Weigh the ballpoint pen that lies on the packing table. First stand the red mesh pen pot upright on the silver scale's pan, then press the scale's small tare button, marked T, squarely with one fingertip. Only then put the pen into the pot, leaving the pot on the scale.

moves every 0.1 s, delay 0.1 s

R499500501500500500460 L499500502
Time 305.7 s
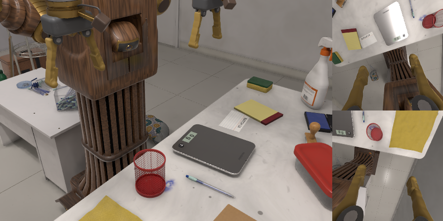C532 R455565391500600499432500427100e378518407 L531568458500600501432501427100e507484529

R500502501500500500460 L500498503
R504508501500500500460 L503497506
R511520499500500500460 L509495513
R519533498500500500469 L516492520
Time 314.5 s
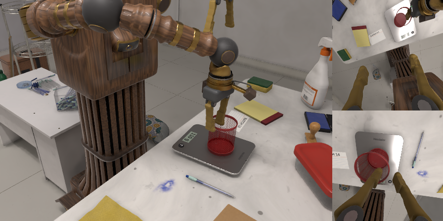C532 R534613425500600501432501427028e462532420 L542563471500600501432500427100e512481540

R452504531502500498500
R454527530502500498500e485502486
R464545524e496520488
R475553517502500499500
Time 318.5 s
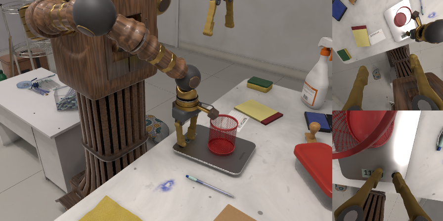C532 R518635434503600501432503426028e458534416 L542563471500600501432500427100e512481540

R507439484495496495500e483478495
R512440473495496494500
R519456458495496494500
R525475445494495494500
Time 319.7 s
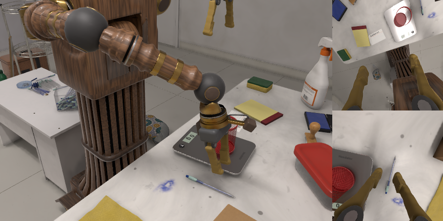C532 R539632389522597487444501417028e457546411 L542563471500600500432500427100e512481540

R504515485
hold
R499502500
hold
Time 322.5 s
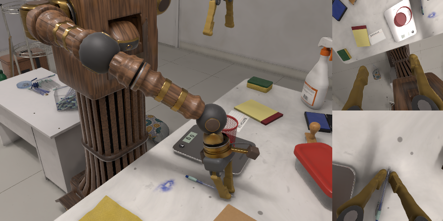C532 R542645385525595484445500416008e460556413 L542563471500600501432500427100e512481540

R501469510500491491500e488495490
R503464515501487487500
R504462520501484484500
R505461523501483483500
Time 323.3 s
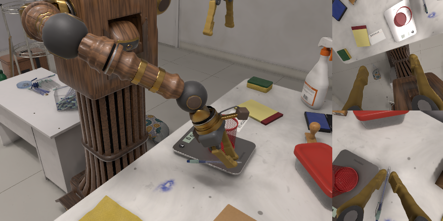C532 R546623395556583499476515404008e444544403 L542563471500600501432500427100e512481540

R505463527501482482500
R505464528501482482500
R505465528502483483500e485535490
R506465529502483482500e488538492 Le511509486
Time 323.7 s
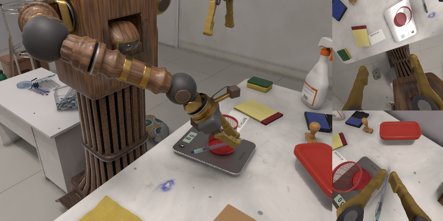C532 R548612404570570513499519402008e436546399 L542563471500600501432500427100e512481540

R506465529502483482500e491539494
R505466529501483482500e494539497
R506465530501483482500e499542500 Le511510486
R505466531501482482500
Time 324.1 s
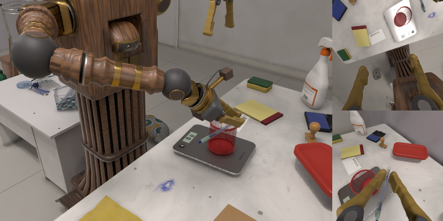C532 R550602412578555528521519404008e430555396 L542564471500600501432500427100e512482540

R505466532501482482500
R505470532501483482500
R506471534501483482500
R506473536501483481500
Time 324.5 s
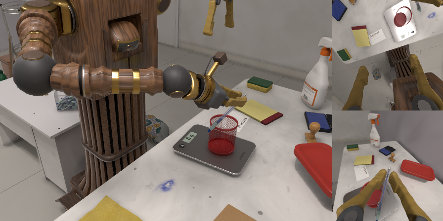C532 R553591423580537546545513412008e430565397 L542563471500600501432500427100e512481540

R506476537501482482500
R506483538501483482500
R506489537501484484500
R504495531501487487500
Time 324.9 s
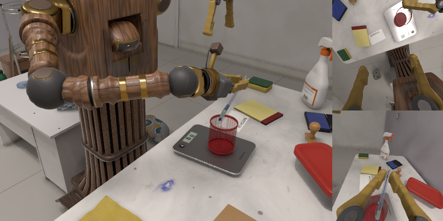C532 R555586435576522561562504422008e435575400 L542563471500600501432500427100e512481540

R502499522501491490500
R500500513
hold
R499499504
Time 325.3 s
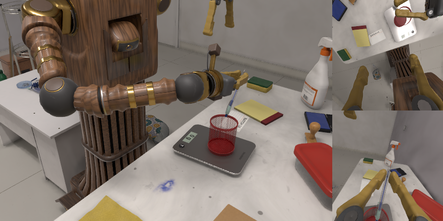C532 R556586439573516566567501426008e437581403 L542563471500600501432500427100e512481540

R499499503500500499500
hold
hold
hold
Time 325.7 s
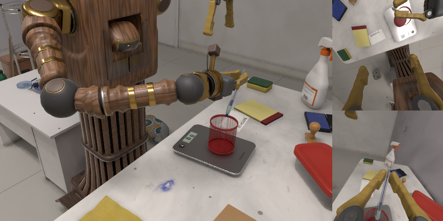C532 R556586439573516566567500426008e437581403 L542563471500600501432500427100e512481540

R497505500
R496513498
R492528495
R490541492e503528514
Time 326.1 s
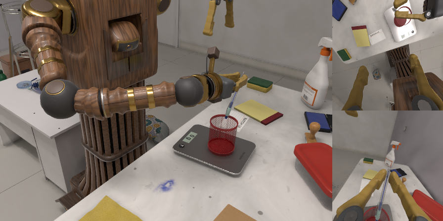C532 R555590438573515566567500426008e437583404 L542563471500600501432500427100e512481540

R487551491e502532516
R487553490e503531517
R488546492e505525516
R490536494e507519514
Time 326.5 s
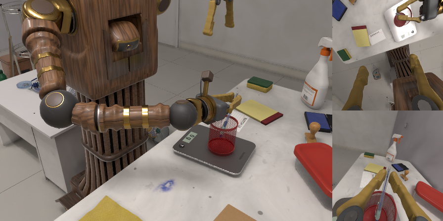C532 R552606435573516566567500426008e434593407 L542563471500600501432500427100e512481540

R493523496e509512511
R495514498e511508509
R496507500
hold
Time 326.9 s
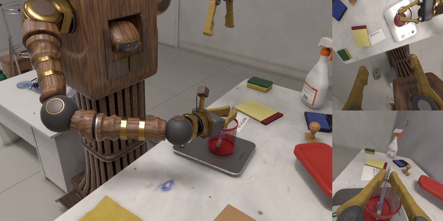C532 R550613434573515566567500426008e433596409 L542563471500600501432500427100e512481540

R498500501
hold
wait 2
R499498501499500500512
hold
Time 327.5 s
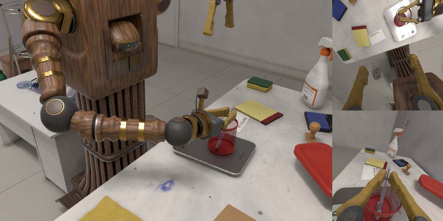C532 R550613433573516566567500426008e433596409 L542563471500600501432500427100e512481540

hold
hold
R495497499
R491493495
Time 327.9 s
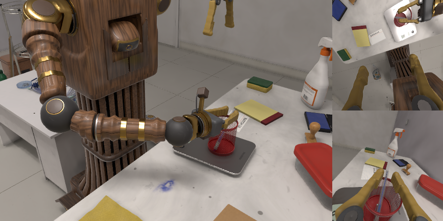C532 R550613433573516566567500426020e432596409 L542563471500600501432500427100e512481540

R485484490
R481471486
R480459484
R481450485
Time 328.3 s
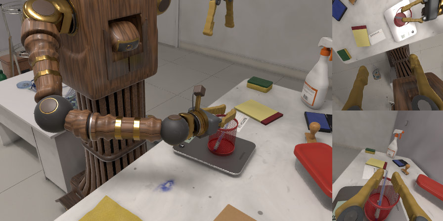C532 R546608430574516566567500426020e427592404 L542563471500600501432500427100e512481540

R484451488e499480490
R488460492
R492473496
hold
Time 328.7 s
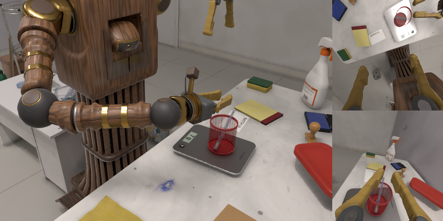C532 R541593426573516566567500426020e423586400 L542563471500600501432500427100e512481540

R497493500
hold
hold
hold
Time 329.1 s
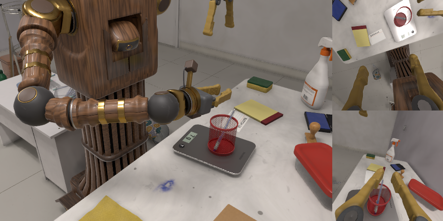C532 R541591425573516566567500426020e423585400 L542563471500600501432500427100e512481540

hold
hold
hold
hold
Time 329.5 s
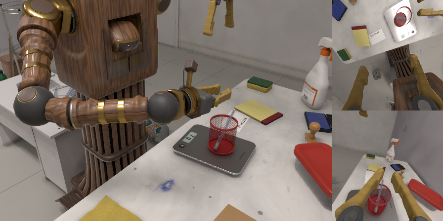C532 R541591425573516566567500426020e423585400 L542563471500600501432500427100e512481540

hold
hold
hold
hold
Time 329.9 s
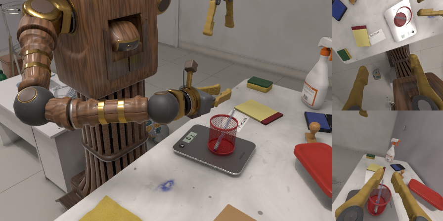C532 R541591425573516566567500426020e423585400 L542563471500600501432500427100e512481540

hold
hold
hold
hold
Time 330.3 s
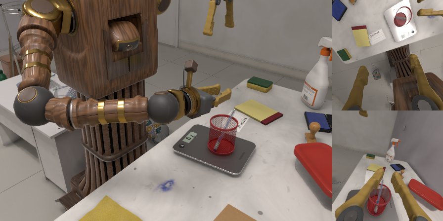C532 R541591425573516566567500426020e423585400 L542563471500600501432500427100e512481540

hold
hold
hold
hold
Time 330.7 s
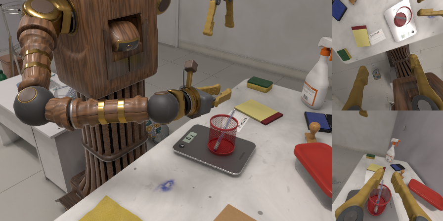C532 R541591425573516566567500426020e423585400 L542563471500600501432500427100e512481540

done
